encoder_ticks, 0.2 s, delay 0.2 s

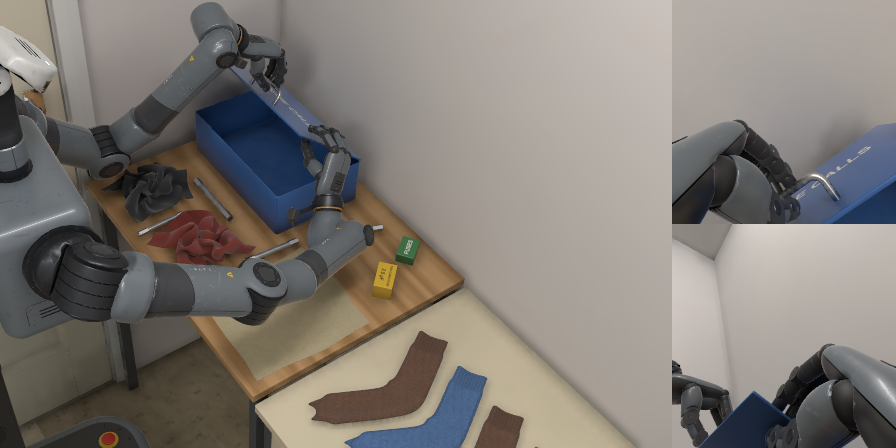R joints 59 21 -65 39 -140 -61 -95, 669 90 1039, 5 99 13, 63 -13 76, 12, tips 16 31 124, 25 60 124, 6 60 125, -14 61 121. L joints 38 17 -2 104 9 -96 18, 660 249 1073, 14 0 -99, -99 -8 -14, 6, tips 17 -37 123, 25 -58 125, 6 -59 124, -14 -61 121. Torso joints 655. Base. Camera -147 -1135 2242, 42 57 -70, 84 -54 7
2725,2287,1310,2491,452,1350,962,12,16,31,124,25,60,124,6,60,125,-14,61,121,2485,2243,2028,3226,2153,955,2258,6,17,-37,123,25,-58,125,6,-59,124,-14,-61,121,655,0,0,2048

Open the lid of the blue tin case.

2725,2286,1309,2488,452,1349,962,11,16,32,124,24,60,124,6,60,125,-13,61,121,2485,2243,2028,3225,2153,956,2258,24,17,-26,123,26,-67,125,6,-67,124,-15,-69,121,655,0,0,2048
